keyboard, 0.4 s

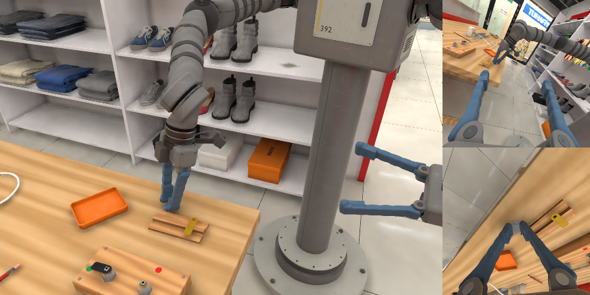R -124 522 568, -20 97 -11, 49 0 -87, 17. L 246 393 490, -88 7 46, 42 -32 85, 124. Camera 538, -1 55 83, 100 1 0

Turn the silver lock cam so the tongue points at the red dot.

R> f2 x9
